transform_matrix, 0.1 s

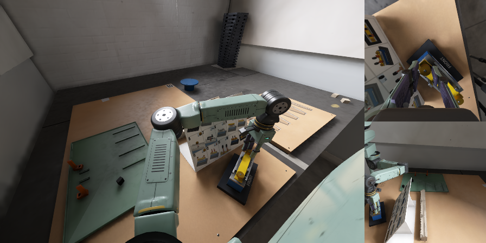R 379 -494 125, -2 -1 -100, -92 39 2, 30. Base. Camera 230 -45 577, 67 -41 -62, -52 -86 0
matrix: -0.387 -0.922 -0.020 0.379 -0.922 0.387 -0.008 -0.494 0.015 0.016 -1.000 0.125; gripper: 0.030
base: 0.000 0.000 0.000

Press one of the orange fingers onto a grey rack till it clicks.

matrix: -0.379 -0.925 -0.020 0.380 -0.925 0.379 -0.008 -0.494 0.015 0.016 -1.000 0.143
